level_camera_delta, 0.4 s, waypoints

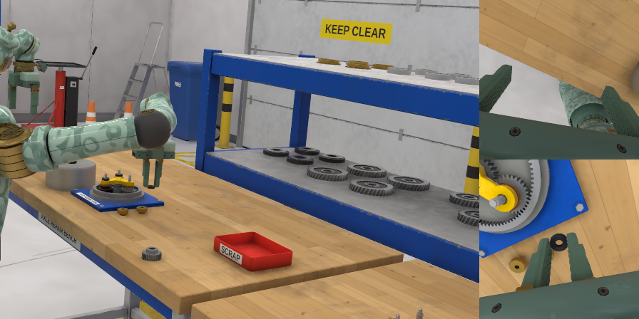R -208 463 1891, -1 100 0, 92 1 40, 20. L -682 339 2258, -1 100 0, 77 1 -64, 110. Base. Camera 537, 2 19 98, 100 -9 0

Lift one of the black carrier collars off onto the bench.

R534551480500500499480 L500500500 B500500500
